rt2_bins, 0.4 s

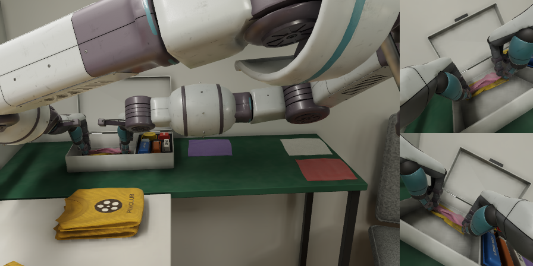R 813 210 42, 36 5 -93, 91 -26 33, 0, tips 20 47 154, 26 62 154, 9 55 85. L 864 325 43, 22 -29 -93, -83 45 -34, 0, tips 21 -48 155, 25 -66 155, 9 -55 85. Base. Camera -345 500 519, 84 -41 -35, -44 -90 -1

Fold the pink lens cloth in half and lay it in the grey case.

0 124 130 125 128 128 128 255 128 128 128 128 128 128 128 128 128 124 130 125 128 128 128 255 128 128 128 128 128 128 128 128 128 128 128 128
